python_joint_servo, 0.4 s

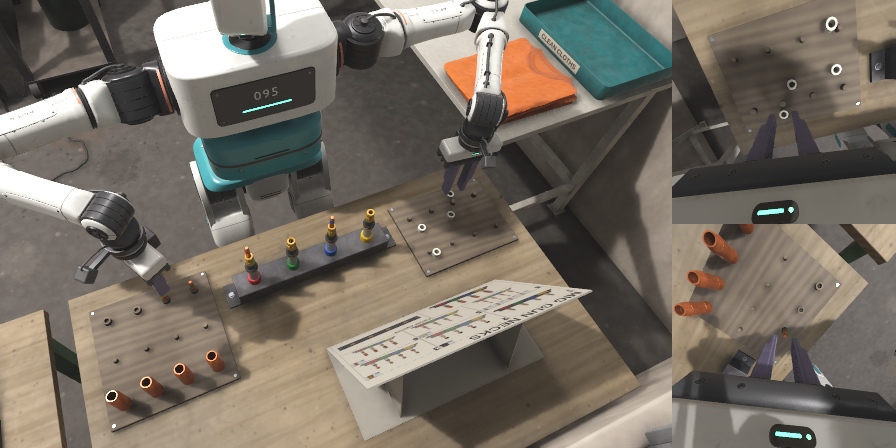R joints 119 76 -115 130 -83 88 112, 336 -312 88, 0 1 -100, -87 -50 0, 27. L joints 81 94 -84 128 89 -87 -151, 308 402 45, 0 0 -100, -8 -100 0, 30. Torso joints 353. Base. Camera 831 -149 991, -47 22 -85, 37 93 3
right.servo_j([2.078, 1.326, -2.016, 2.262, -1.448, 1.528, 1.957])
right.gripper.move(0.027)
left.servo_j([1.409, 1.644, -1.468, 2.227, 1.549, -1.516, -2.637])
left.gripper.move(0.030)
torso.move(0.353)
base.move(0.000, 0.000, 0.000)

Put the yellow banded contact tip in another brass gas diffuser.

right.servo_j([2.060, 1.336, -2.026, 2.268, -1.473, 1.516, 1.955])
